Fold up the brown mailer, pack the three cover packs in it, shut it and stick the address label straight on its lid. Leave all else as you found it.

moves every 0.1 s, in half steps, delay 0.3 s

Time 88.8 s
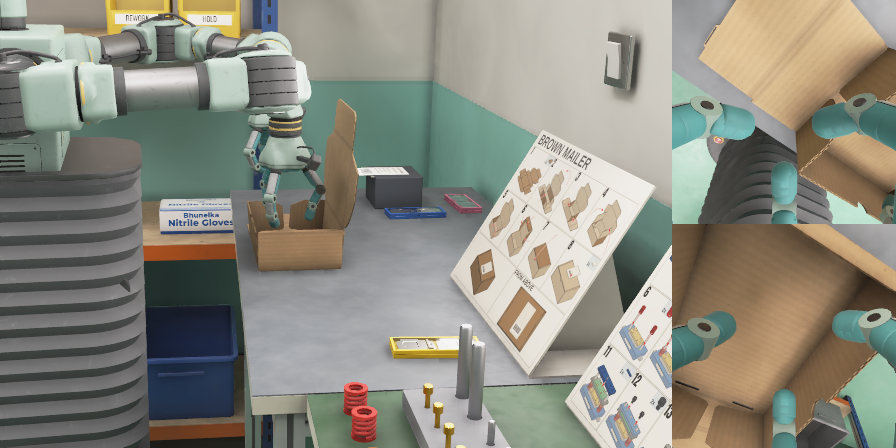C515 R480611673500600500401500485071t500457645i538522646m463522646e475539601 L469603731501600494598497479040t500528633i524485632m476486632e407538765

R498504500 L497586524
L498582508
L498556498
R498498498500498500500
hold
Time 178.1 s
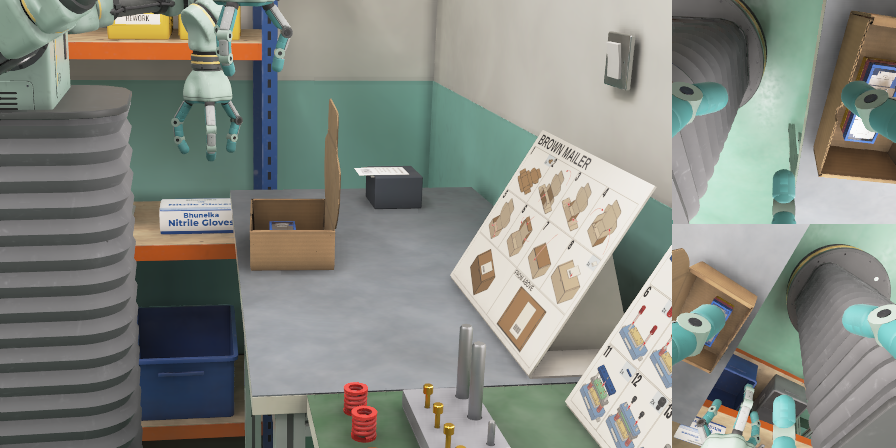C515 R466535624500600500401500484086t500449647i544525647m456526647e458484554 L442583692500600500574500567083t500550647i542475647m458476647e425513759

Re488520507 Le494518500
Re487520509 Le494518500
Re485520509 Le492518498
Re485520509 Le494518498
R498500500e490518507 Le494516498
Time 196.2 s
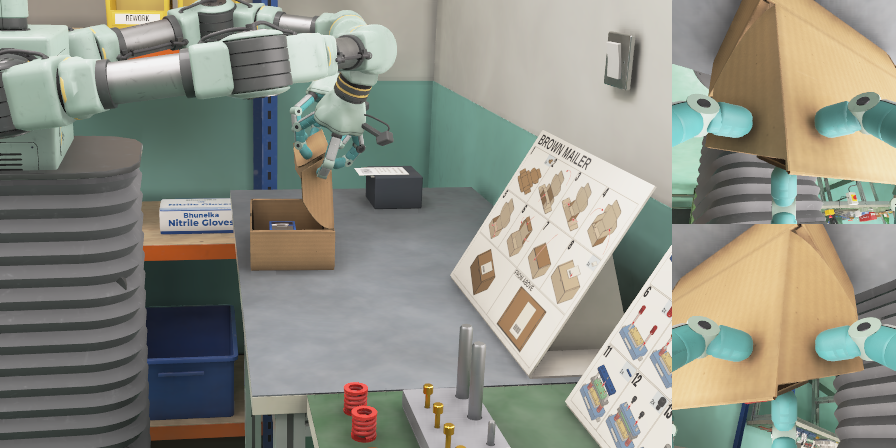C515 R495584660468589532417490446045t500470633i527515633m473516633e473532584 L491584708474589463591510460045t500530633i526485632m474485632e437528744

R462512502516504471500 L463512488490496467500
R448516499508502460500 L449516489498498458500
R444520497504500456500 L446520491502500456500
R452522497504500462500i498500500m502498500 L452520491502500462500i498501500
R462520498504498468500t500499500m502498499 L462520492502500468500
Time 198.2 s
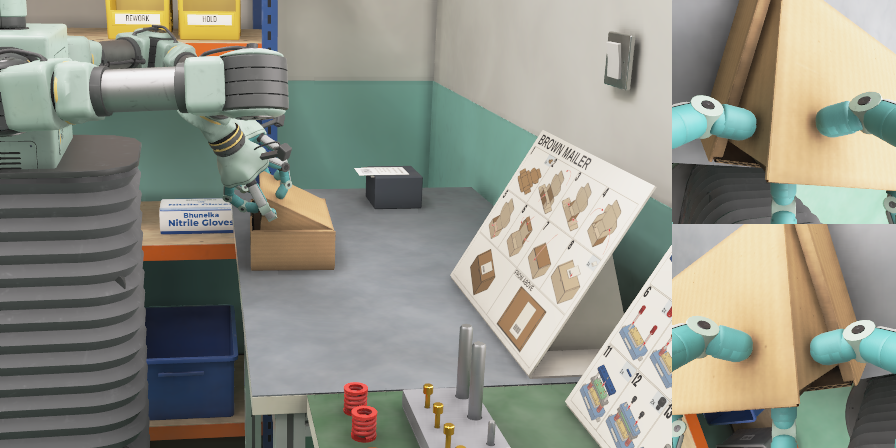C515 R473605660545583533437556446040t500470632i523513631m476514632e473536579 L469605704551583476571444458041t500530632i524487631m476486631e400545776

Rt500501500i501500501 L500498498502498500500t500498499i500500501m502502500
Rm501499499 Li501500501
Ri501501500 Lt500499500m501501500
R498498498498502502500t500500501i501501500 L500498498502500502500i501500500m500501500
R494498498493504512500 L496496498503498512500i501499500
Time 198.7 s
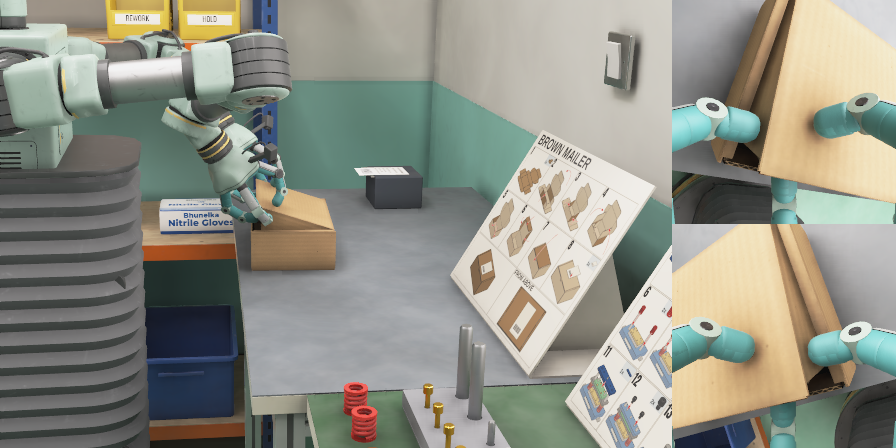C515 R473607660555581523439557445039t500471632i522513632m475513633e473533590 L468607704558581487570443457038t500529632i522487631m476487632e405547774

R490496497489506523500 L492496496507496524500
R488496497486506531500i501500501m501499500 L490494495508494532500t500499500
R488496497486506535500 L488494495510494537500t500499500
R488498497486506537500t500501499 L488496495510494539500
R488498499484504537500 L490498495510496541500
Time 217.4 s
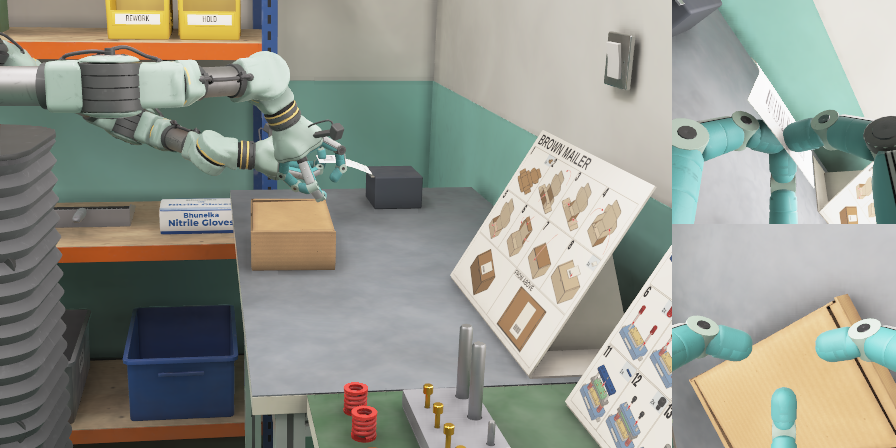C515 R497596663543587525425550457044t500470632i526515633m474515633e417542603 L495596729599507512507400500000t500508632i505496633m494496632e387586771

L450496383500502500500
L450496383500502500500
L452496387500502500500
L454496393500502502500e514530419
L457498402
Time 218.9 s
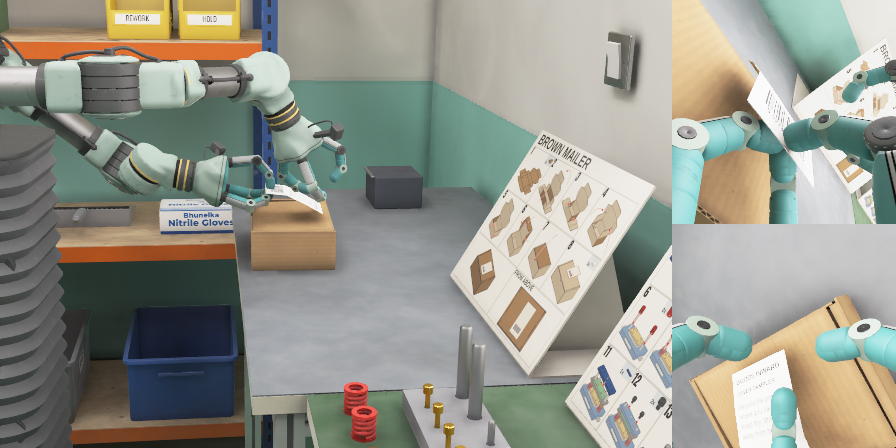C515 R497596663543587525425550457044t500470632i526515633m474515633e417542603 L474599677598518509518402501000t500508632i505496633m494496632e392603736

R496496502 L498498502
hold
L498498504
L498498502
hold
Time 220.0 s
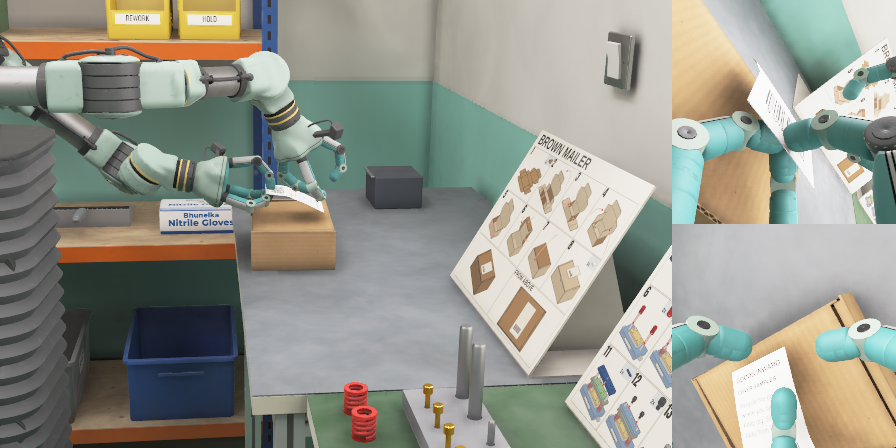C515 R497596666543587525425550457044t500470632i526515633m474515633e417542604 L474600677598518509518402501000t500508632i505496633m494496632e392603737

R491526552 L496514500500502506500
R494536532 L494512498500502506500
R495542516 L494512498500500506500
R496540504 L494510498499500510500
R496532500 L494508498499500512500
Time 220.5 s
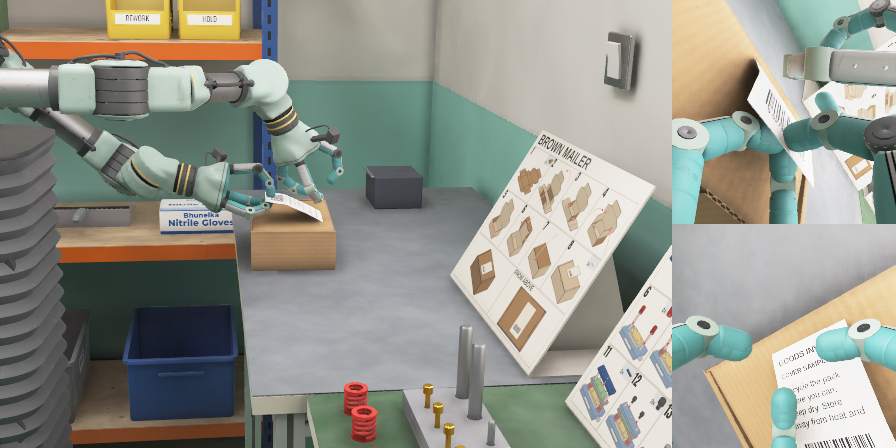C515 R495602681543586525425550456044t500470632i526515633m474515633e417546618 L474604677597523508523403502000t500508632i505496633m494496632e391604737

R496526498 L494502500499500510500
R496520500
R496514500
Ri501500500
hold
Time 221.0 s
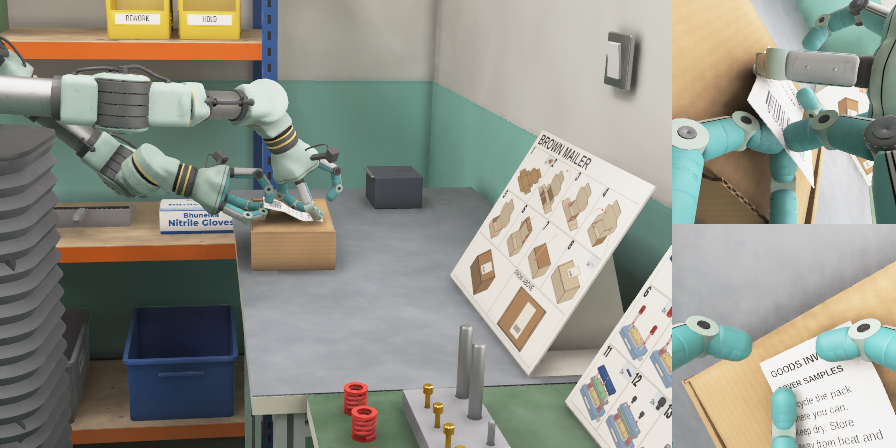C515 R495609681543586526425550457044t500470632i526515633m474514633e417550620 L473606677595529508529404502000t500508632i505496633m494496632e391604736

Rm500504501
Ri501501501
Rm499505501 Lt500504500
Lt500507501
Ri501502502m499506502 Lt500506500
Rm499506502 Lt500506500i487506489
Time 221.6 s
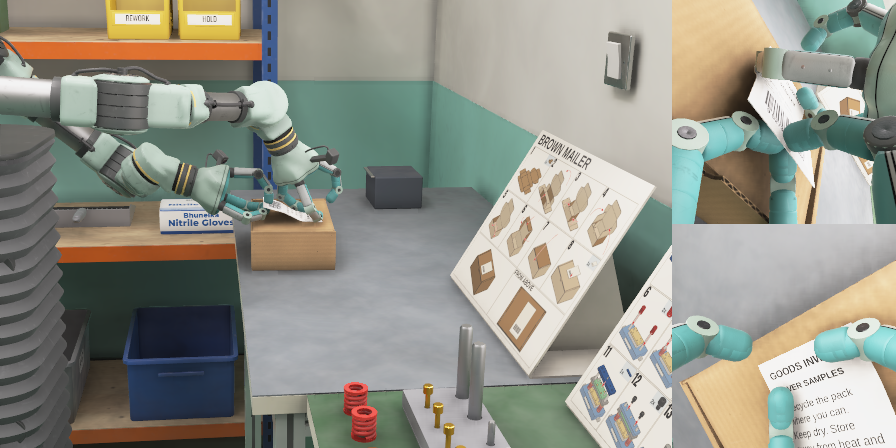C515 R495610681543586526425550457043t500470632i526514632m474512632e417551620 L473606677595530508530405502000t500508632i505496633m494496632e391604736

Ri502502502m499506502 Lt500506500
Ri502502502 Lt500506500
Rm499506502 Lt500508501
Ri502502502 Lt500504502
Lt500502502
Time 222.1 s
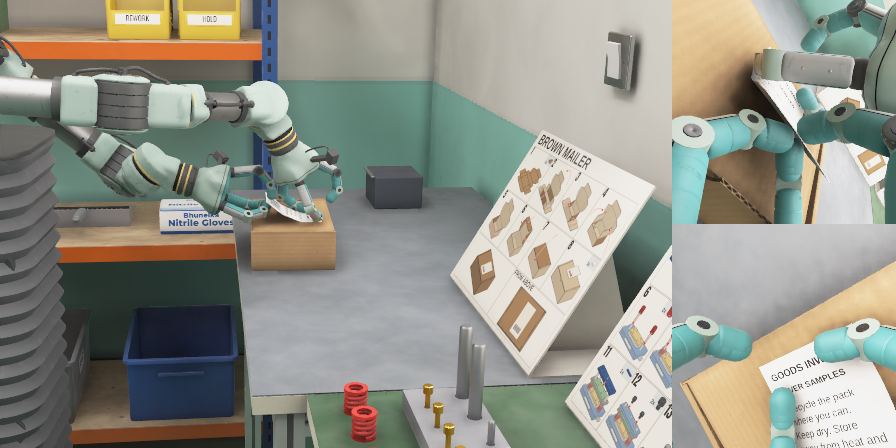C515 R495610681543586525425550457044t500470632i526515632m474514632e417551620 L473606677595530508530405502005t500520634i504501631m494501631e391604736

Lt500499502
R496506498i502503502
Ri502503503 Lt500500501
hold
Ri503503503m499503502
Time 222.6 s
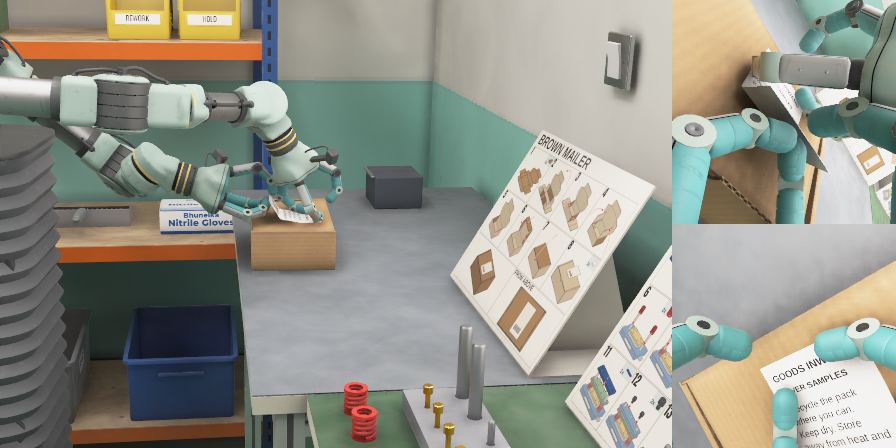C515 R495610681544586525425550457044t500470632i526514632m474516633e417551620 L473606677595529508529404502008t500525636i504502630m494502630e391604736

Lt500500501
L486500497
R496508498i503504502 L470500496
R496510498 L450498495
R496512498m498502501 L436490499
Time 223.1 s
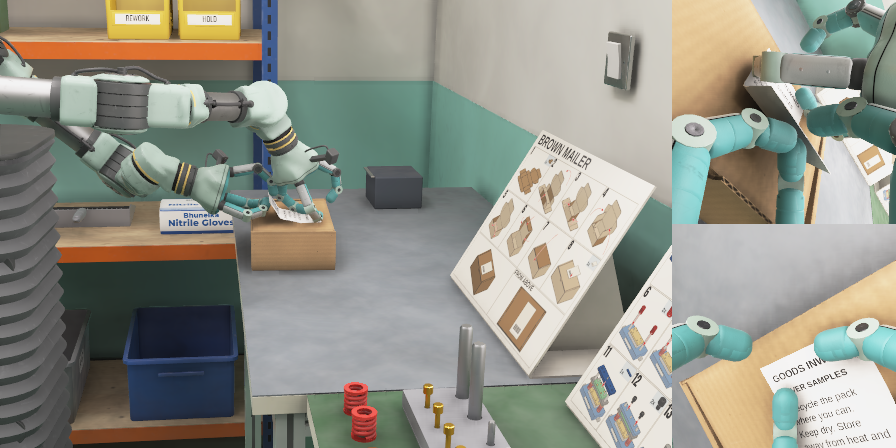C515 R495610681544586525425550457044t500470632i526514633m474516633e417551620 L472606677595530508529404502008t500525637i504502630m494502630e391604736

L431482512500500498500
L432472532500500494500
R494502498 L439462553500500492500e473510549
R490488497i504505503 L445458563501500490500e475502559
R474486497 L450454571503498490500
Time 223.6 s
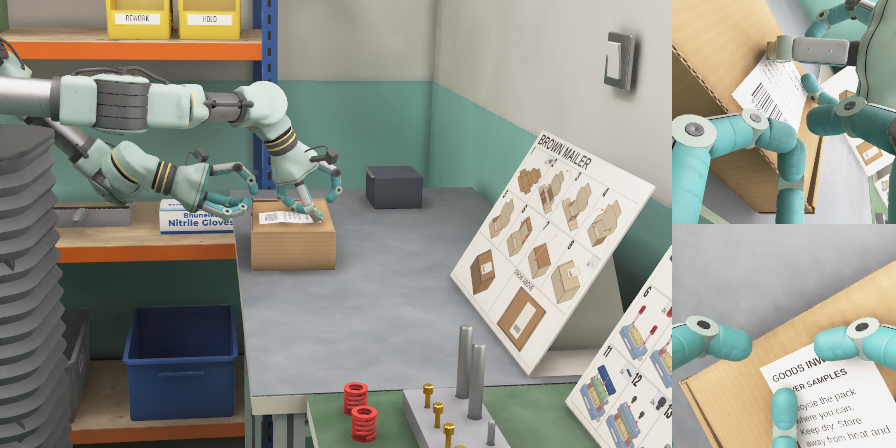C515 R495610681544586525425550457044t500470632i526514632m474515632e417551620 L462605677595529508529404502008t500525638i504502630m494502630e386609736

R454490494i503505502m499501501 L452454572503498490500
R454504494i500502500m501498499 L463462552
R470516494i498498498 L479478527500500496500
R488518497i497497498
hold
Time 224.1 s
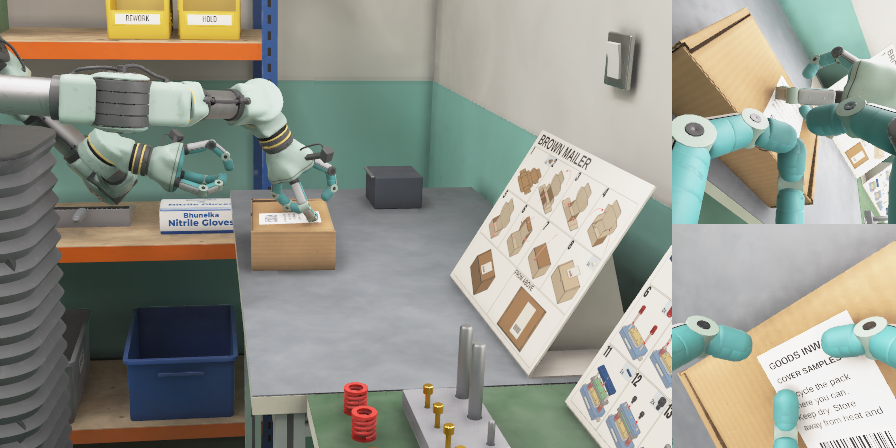C515 R492609681543586525425550456049t500470632i529518635m473517634e417549615 L450596691597523508523403502008t500525638i504502630m494502630e379611749

R496500502i497501500
R492486502
R476482501
R456486496
R454502494i501500500
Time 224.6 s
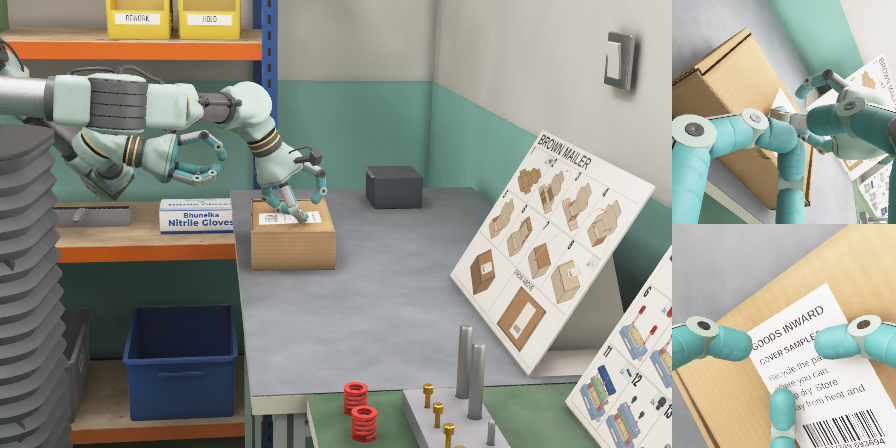C515 R488610680544586525425550456044t500470632i526514632m474514632e417550612 L447594695597521508521402501008t500525638i504502630m494502630e378611752

R472518495
R490520497
hold
R496496500i500501501
R492482500i500502502
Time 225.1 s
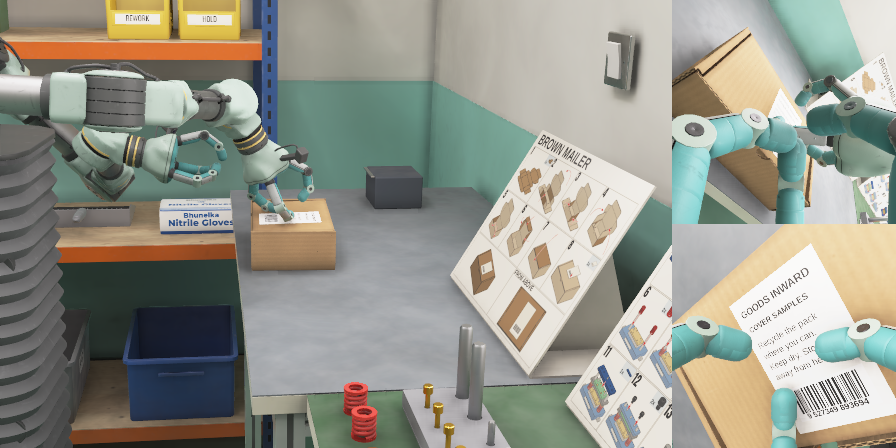C515 R482611680544586525425551457044t500470632i526514632m474515632e417549607 L447594695597521508521402501008t500525638i504502630m494502630e378611752

R474480497
R454486496
R456504494
R474518497
R490518499
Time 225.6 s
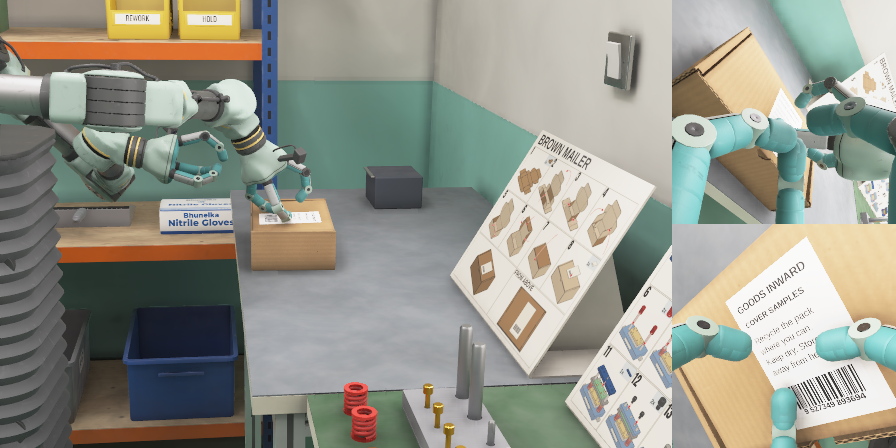C515 R480609680543586525425550457045t500470632i526515633m474515632e417547606 L448594695597521508521402502008t500525638i504502630m494502630e378611752

R498510500
hold
R498506500
hold
Ri501502501
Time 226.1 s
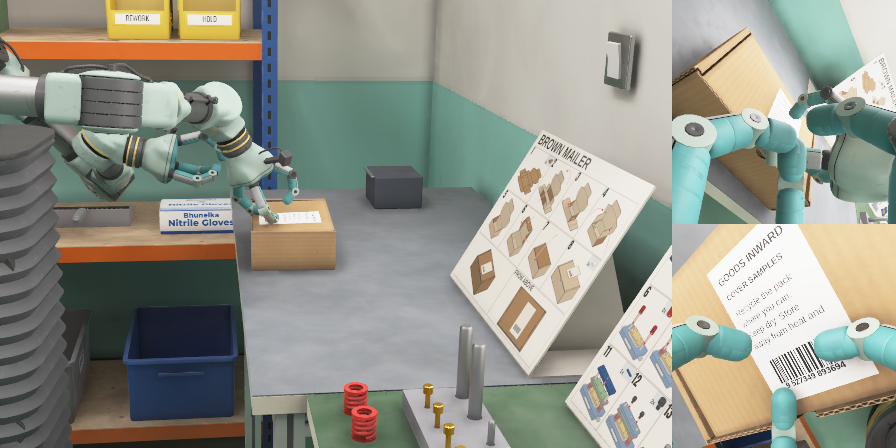C515 R475611679544586525425551457044t500470632i526514632m474515632e417548603 L447594695597521508521402501008t500525638i504502630m494502630e378611752

hold
R498502500t500498501i504505503m496503503 Lt500491496i496498496m503498497
R496472494t500495507i514510514m487509514 L495492518t500497495i516488502m485489502
R495432484t500480514i522515516m479514516 L492484540t500507496i524484502m478485502
R486414453t500476512i532521512m469519512 L489476557t500516503i528481511m473482511
R476418423t500479506i522513503m481511503 L487472561t500520512i526483515m476483515
R468436396i507503499m494503499 L485472561t500525512i520487511m480486511
R464452384i497497498 L487474559t500525508i520488506m480487506
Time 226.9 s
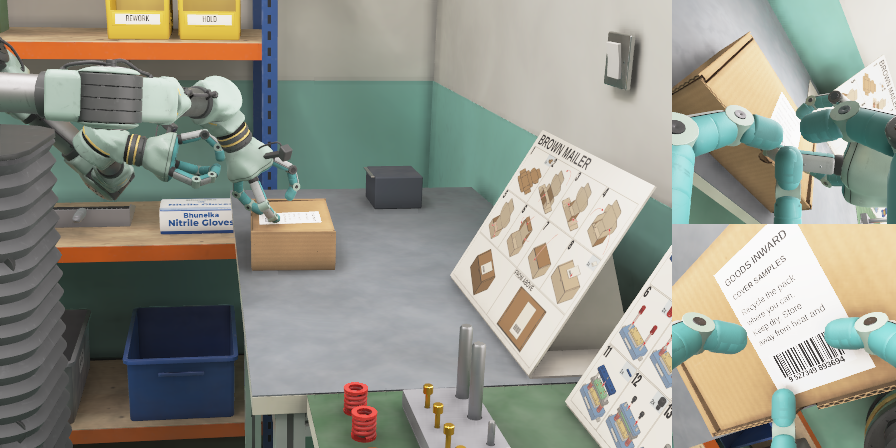C515 R474604678543586525425550457078t500457643i542525646m458525647e416542599 L447593699597521508521402501031t500525633i520491632m479491632e376609757

R464460382t500498500m503498499 L490482544i513492502m487492502
R464464382i497498500
R464464384t500499500
R464466384 L498496500
R472474416
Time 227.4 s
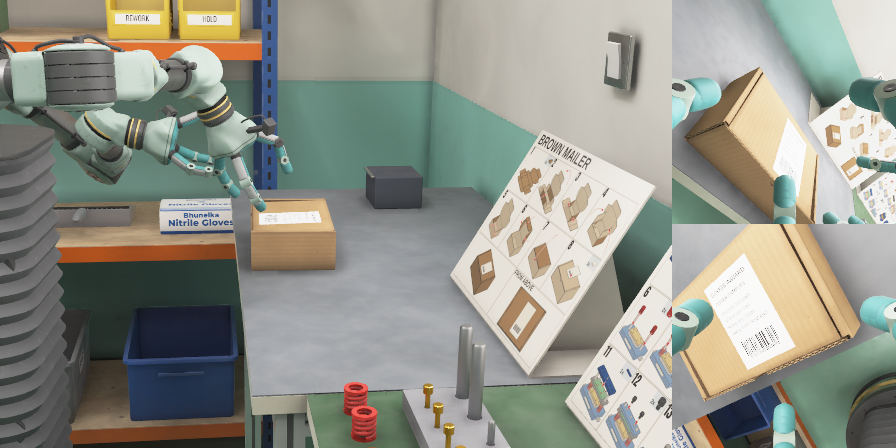C515 R468593657544586526426551457105t500441646i553531646m447531647e411536579 L445588711597521508521402501098t500557647i549472647m450472646e373605768

R486484457
R495494490
hold
hold
R498498500
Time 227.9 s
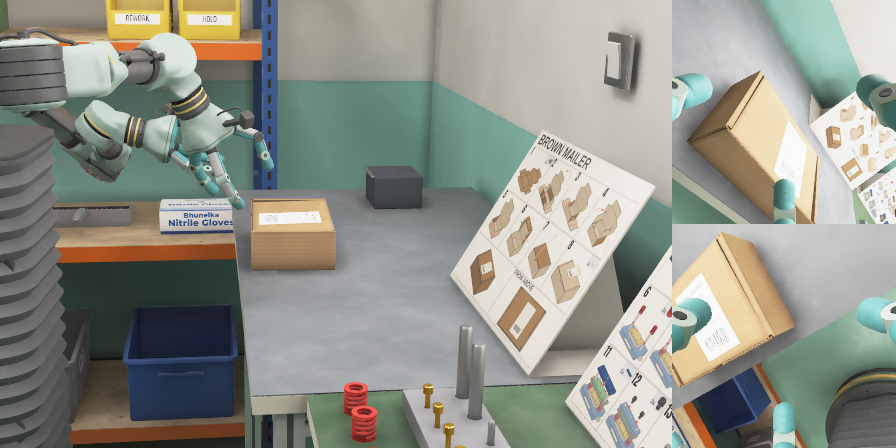C515 R462587635544586526425551457104t500440647i552530647m448530647e400533560 L444588712597521508521402501103t500560647i552470647m448471646e372604769

hold
hold
hold
hold
hold
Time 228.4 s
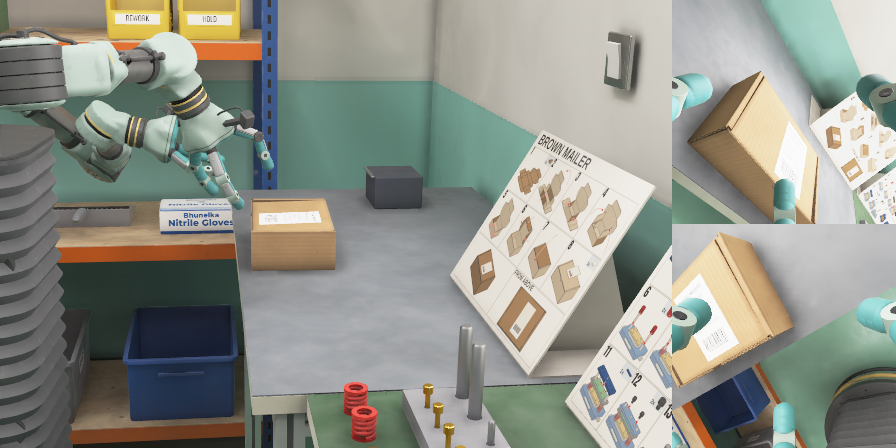C515 R462587635543586525425550457104t500440647i552530647m448530647e400533560 L445588712597521508521402501103t500560647i552470647m448471646e372604769

hold
hold
hold
hold
hold
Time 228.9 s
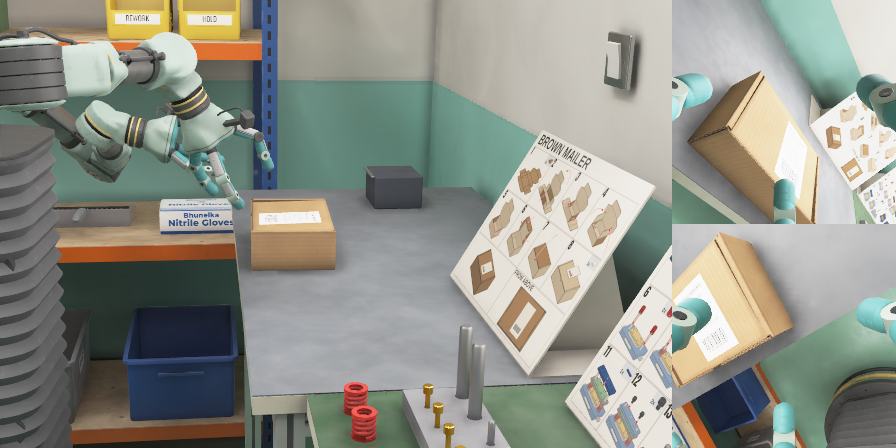C515 R462587636543586525425550457104t500440647i552530647m448530647e400533560 L445588712597521508521402501103t500560647i552470647m448471646e372604769

done
